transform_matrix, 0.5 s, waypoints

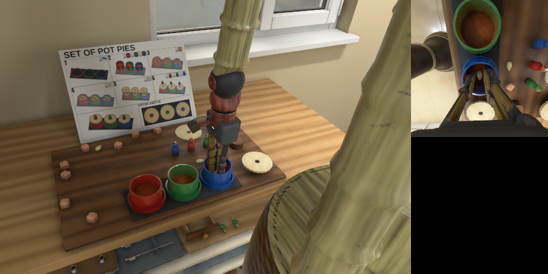R 482 48 54, 0 0 -100, 100 9 0, 22. Base. Camera -113 337 651, 74 -31 -59, -34 -94 6
matrix: -0.092 0.996 0.000 0.482 0.996 0.092 -0.003 0.048 -0.003 0.000 -1.000 0.054; gripper: 0.022
base: 0.000 0.000 0.000

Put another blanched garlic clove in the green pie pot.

matrix: -0.110 0.994 0.004 0.490 0.994 0.110 -0.003 0.051 -0.004 0.003 -1.000 0.126
